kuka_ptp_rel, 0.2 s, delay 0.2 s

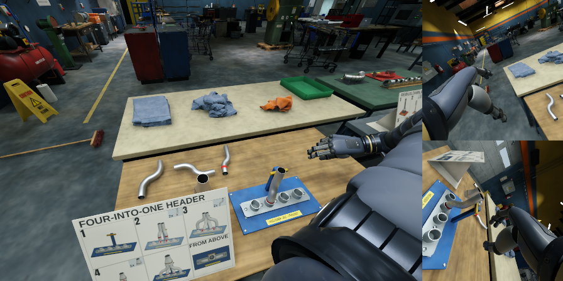R joints -5 116 -79 79 44 84 6, 259 -619 993, 53 9 -84, 44 82 36, 44, tips 15 17 124, 24 77 126, 6 76 125, -10 41 66, -21 39 59. L joints 67 45 -3 99 71 -95 16, 559 321 1323, 33 -38 -87, -89 20 -42, 96, tips 15 12 123, 23 -106 124, 6 -106 125, -10 -40 66, -21 -39 60. Torso joints 731. Base. Head -32 42. Camera 122 -44 1450, 64 -39 -66, -53 -85 0

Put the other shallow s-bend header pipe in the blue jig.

R: PTP_REL {A1 0.01, A2 0.08, A3 -0.03, A4 0.05, A5 0.01, A6 0.01, A7 0.00}
R: GRIP(44.4)
L: PTP_REL {A1 -0.05, A2 -0.05, A3 -0.03, A4 -0.08, A5 -0.06, A6 0.09, A7 -0.06}
SET_base({forward 0.0, left 0.0, turn_left -3.02})
